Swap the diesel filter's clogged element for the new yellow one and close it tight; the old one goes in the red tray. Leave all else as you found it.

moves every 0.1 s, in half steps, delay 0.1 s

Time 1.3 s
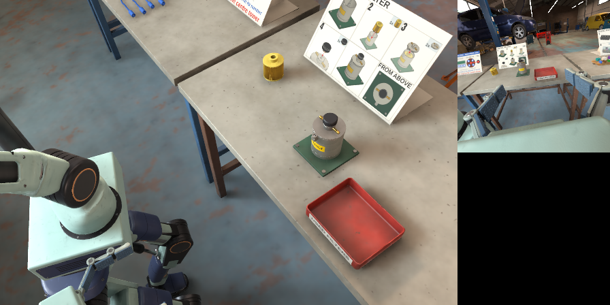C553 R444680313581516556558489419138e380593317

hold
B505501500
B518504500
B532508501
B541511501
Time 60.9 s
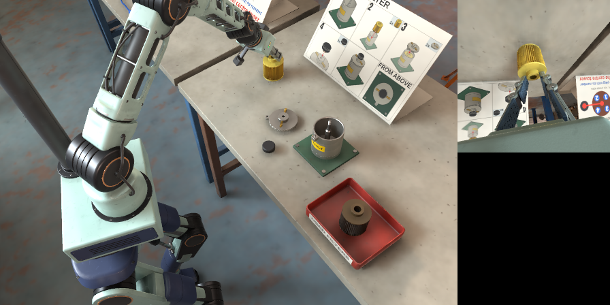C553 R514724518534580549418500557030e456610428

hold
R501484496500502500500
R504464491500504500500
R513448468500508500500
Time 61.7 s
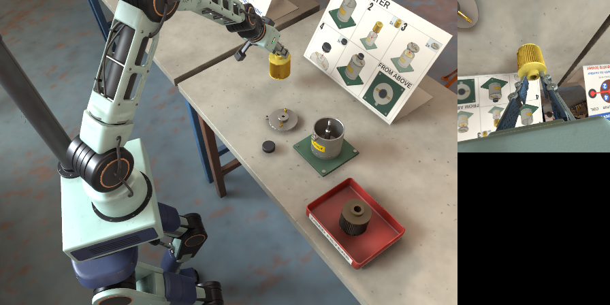C553 R519711504539580546424500565030e453600419

R535454411498516502500
R537454410498516500500
R537456412500516500500
R537458410500516500500
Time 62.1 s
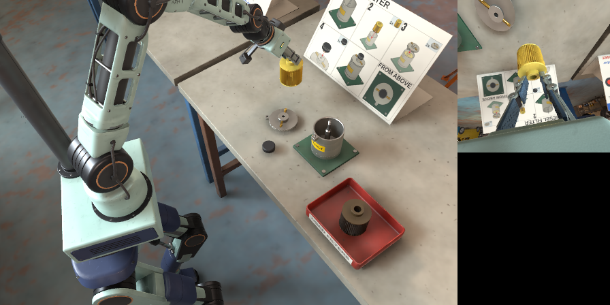C553 R528699482545580540434500575030e449590403

R535458409500516500500
R535456409498516500500
R535456411498516500500
R537456412500516500500
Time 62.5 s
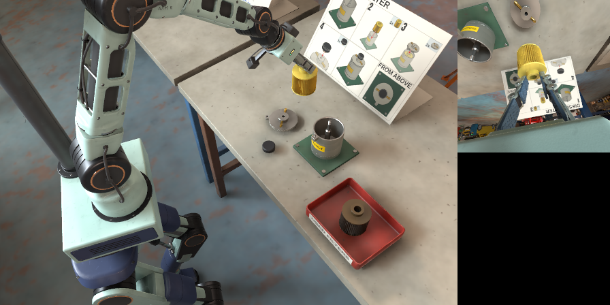C553 R535690462550580534443500582030e445585391

R537458410500516500500
R537460410500516502500
R537468410500516502500
R536486416500514500500
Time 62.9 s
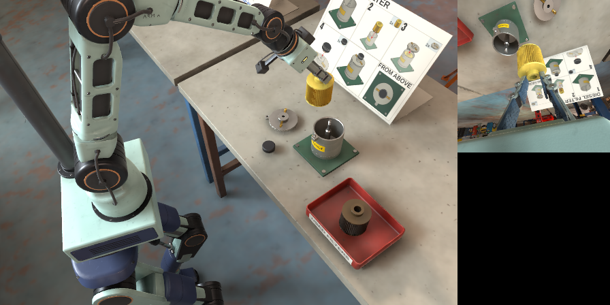C553 R543682442553580528453499588030e441583383

R530506426498512498500
R518522453498510498500
R507530477500508500500
R504522493
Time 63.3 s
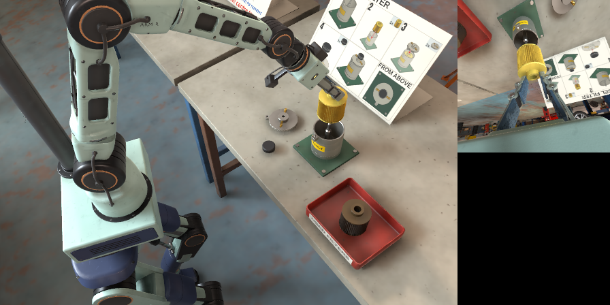C553 R547684431555580525459500591030e442583381

hold
hold
hold
R498516502
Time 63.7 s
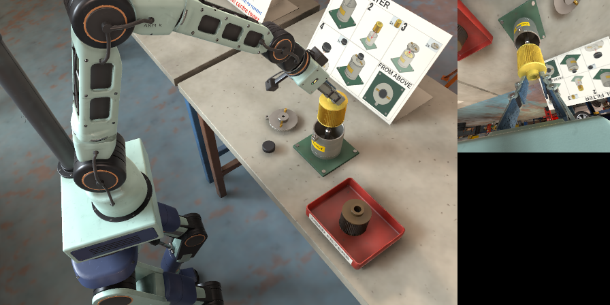C553 R548686431555580524460500592030e443583381

R498534502
R498550502
R498556500
R500556500
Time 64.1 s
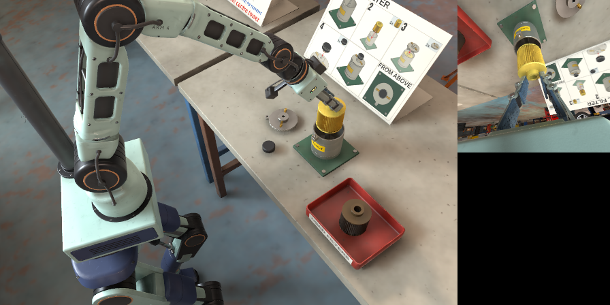C553 R548696431555580524460500592030e447585384

R498558500
R498558500
R500558500
R500554500
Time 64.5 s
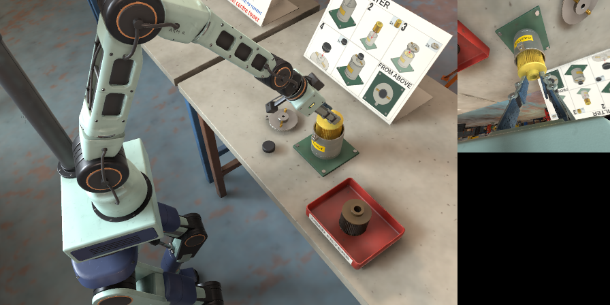C553 R547707431555580524460500592030e452588389

R498548500
R498538500
R500526500
R500512500
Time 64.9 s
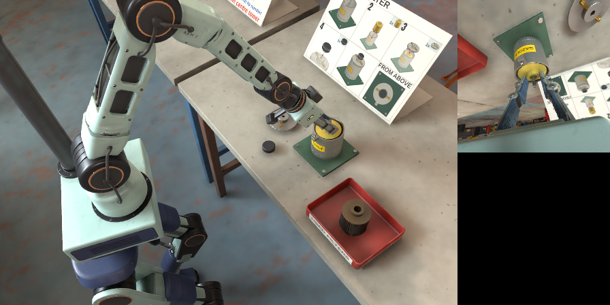C553 R547717431555580524460500592030e458592394

hold
hold
hold
R500498500500500500511
hold
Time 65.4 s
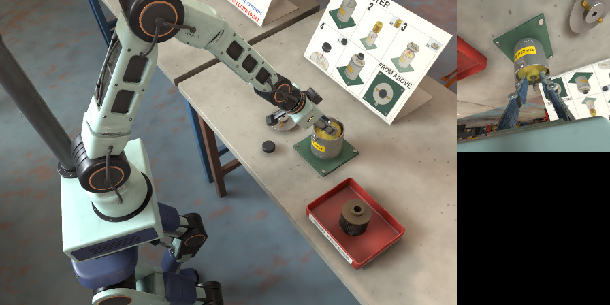C553 R547718431555580524460500592030e459593395

hold
hold
hold
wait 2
R500478500
